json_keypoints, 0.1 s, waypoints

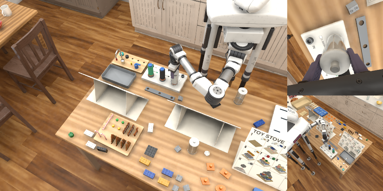R 290 -378 985, 0 -1 -100, 91 -42 0, 55. Base. Camera 1329 -351 2249, -55 -14 -82, -14 99 -8
{"arm": {"points": [290.6, -377.2, 1104.7, 256.1, -362.3, 984.7, 324.4, -393.9, 984.7]}, "base": [0.0, 0.0, 0.000]}

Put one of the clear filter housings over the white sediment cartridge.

{"arm": {"points": [288.9, -378.1, 1103.9, 266.1, -356.4, 983.6, 314.8, -400.0, 984.3]}, "base": [-0.2, -0.2, 0.000]}
